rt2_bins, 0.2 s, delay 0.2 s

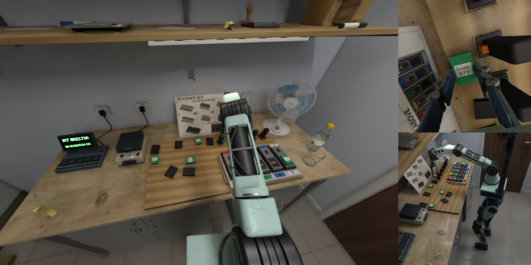R 699 -84 58, 0 0 -100, -99 -12 0, 41. Base. Camera 4 130 703, 74 -4 -67, -5 -100 0

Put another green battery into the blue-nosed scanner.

0 125 125 162 128 127 133 200 128 128 128
